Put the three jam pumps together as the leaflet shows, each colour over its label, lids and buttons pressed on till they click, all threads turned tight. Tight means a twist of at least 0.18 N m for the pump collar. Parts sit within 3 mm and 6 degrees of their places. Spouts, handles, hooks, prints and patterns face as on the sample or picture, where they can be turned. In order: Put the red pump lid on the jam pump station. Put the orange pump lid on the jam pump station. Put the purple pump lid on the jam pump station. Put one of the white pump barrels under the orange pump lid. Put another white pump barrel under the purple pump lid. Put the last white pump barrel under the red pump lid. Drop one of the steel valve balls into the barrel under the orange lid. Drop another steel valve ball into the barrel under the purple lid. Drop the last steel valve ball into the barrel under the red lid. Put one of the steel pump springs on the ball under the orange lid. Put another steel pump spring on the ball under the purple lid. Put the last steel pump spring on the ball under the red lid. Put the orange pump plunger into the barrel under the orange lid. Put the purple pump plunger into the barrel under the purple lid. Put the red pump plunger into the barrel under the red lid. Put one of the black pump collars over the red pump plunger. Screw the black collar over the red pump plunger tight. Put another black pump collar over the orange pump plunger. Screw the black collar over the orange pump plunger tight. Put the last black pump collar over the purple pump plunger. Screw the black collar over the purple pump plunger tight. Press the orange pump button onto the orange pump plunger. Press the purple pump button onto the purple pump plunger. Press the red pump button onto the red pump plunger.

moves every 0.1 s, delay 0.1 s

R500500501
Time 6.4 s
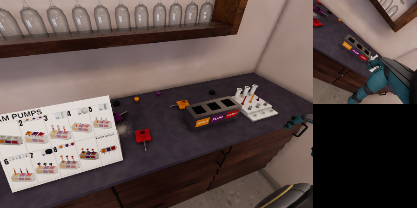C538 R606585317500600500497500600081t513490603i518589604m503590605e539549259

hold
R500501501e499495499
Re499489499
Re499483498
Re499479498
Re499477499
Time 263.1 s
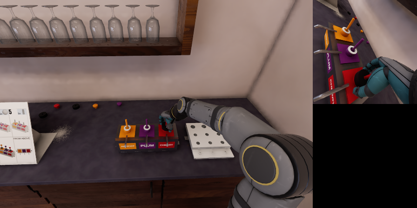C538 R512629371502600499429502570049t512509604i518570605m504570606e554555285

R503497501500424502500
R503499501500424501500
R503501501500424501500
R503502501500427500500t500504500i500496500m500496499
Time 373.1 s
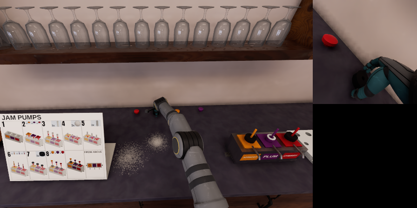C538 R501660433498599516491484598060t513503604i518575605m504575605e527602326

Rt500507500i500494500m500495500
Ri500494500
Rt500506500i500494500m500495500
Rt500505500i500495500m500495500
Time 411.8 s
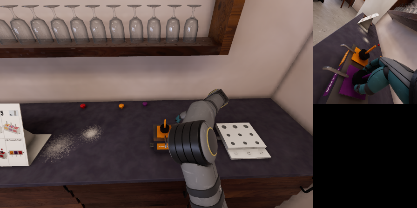C538 R535630370501600500414501551037t513514604i517564605m503563605e519562296

R499501500500568501500e474486450
R500501500500568500500
R500501501500568500500e444518465
R500501501500568499500
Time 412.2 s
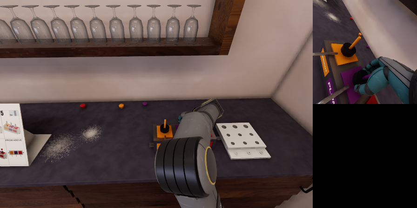C538 R535630370500600499471501596037t513515604i517564605m503564605e509560282

R500501501501568499500
R500501502501568499500t501527493e427572495
R500501502501567499500
R500501502500560499500
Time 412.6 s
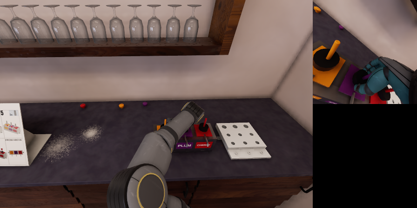C538 R535630371499600500542500591037t513515604i517564605m503564605e487578279

R501502502500551499500e476552515
R501502501500543499500e490530514
R501502501500539499500e499514514
R501502501499537500500e503507516
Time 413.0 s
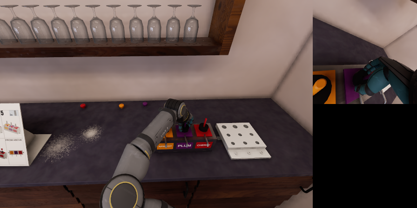C538 R535630371500600501581500558037t511514604i517564605m503564605e481591283

R501502501499535500500e506501517
R501501501499526500500
hold
Rt504528492m501490497
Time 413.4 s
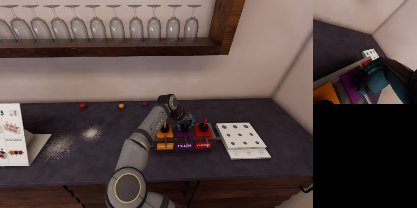C538 R535630371500600500595500531037t511514604i517564605m503564605e482591287

hold
hold
R501501501500500500500
R501501501500501500500
R501501501500509500500e504497505
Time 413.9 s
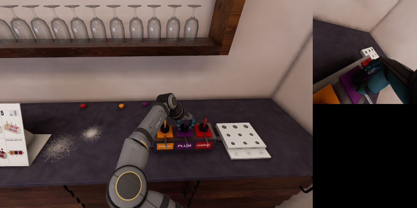C538 R535630371500600500596500529037t511514604i517564605m503564605e483591288

R501501501500517500500
R501501501500517500500
R501501501500512500500
hold
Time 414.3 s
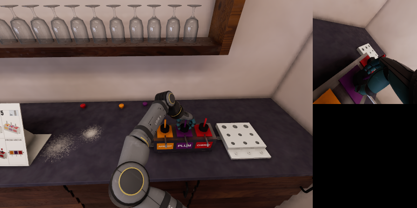C538 R535630371500600501599499514037t510515604i518564605m503564605e484591290

Rt507528492
hold
hold
R502501500499510501500e505498508
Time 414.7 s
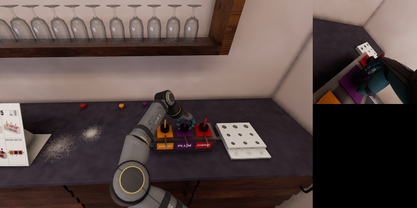C538 R535630371500600501599499512037t510515604i518564605m503564605e484592291

R502501500499518501500e510495514
R502501501499519500500
hold
R501501501
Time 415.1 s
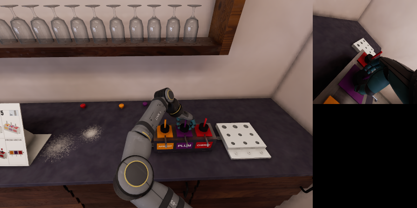C538 R535630371500600500600500496037t511514604i518564605m503564605e486591294

hold
Rt507528492m501490498
hold
R501501501500502501500
R502501501500510501500
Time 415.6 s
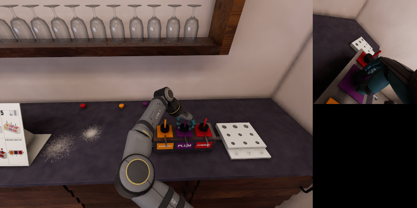C538 R535630371500600500600500494037t511514604i518564605m504564605e487591295

R502501501500518500500
R502501501500517500500
R502501501500512500500
Rt509528492
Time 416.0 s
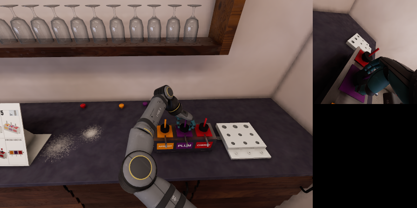C538 R535630371500600500598500479037t510514604i518564605m504564606e488592298

hold
hold
hold
R502501500500510500500t511528492e508494508
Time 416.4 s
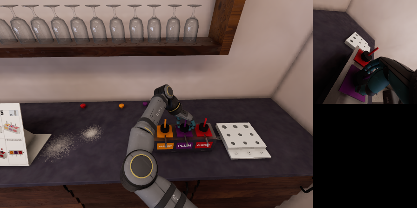C538 R535630371500600500597500478037t510514604i518564605m504564606e489592299

R502501500500518500500
R502501500500519500500
hold
hold
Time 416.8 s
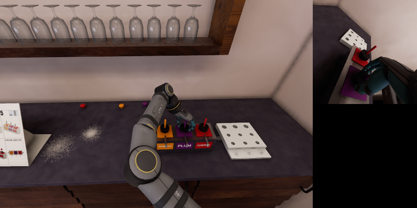C538 R535630371501600500593499463036t512514604i518563605m504564606e491592302

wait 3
R501500499t510528491
Rt508522494i498488497m499492498
R501500500t503507499i499496499m500497499
Rt500499500i500501500m500501500
Rt500499500m500501500
